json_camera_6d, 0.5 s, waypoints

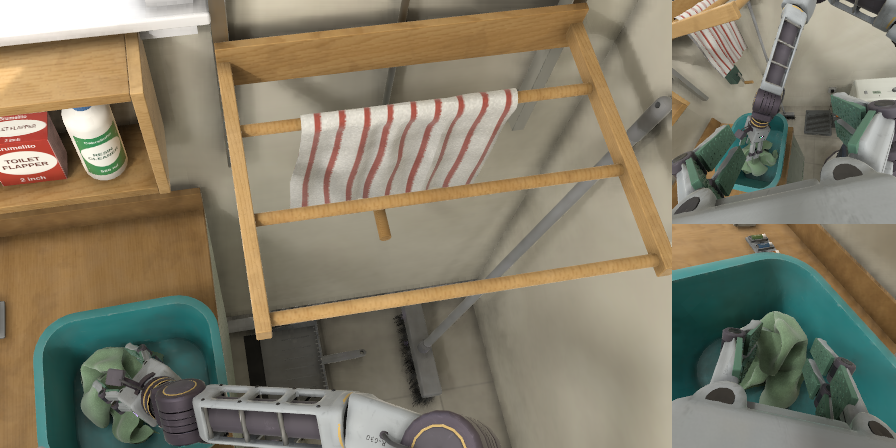R -351 249 1320, -59 -8 80, 59 -72 36, 65. L -328 334 945, 67 -12 74, 51 79 -33, 112. Camera 1428, 6 -43 -90
{"right": {"position": [-0.351, 0.249, 1.320], "rotation": [-0.551, -0.687, -0.473, 0.589, -0.722, 0.363], "gripper": 0.065}, "left": {"position": [-0.328, 0.334, 0.945], "rotation": [0.545, -0.596, -0.590, 0.507, 0.794, -0.334], "gripper": 0.112}}

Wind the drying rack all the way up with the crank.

{"right": {"position": [-0.163, 0.194, 1.266], "rotation": [-0.529, -0.581, -0.619, 0.600, -0.771, 0.211], "gripper": 0.065}, "left": {"position": [-0.326, 0.334, 0.944], "rotation": [0.546, -0.595, -0.590, 0.507, 0.795, -0.333], "gripper": 0.112}}
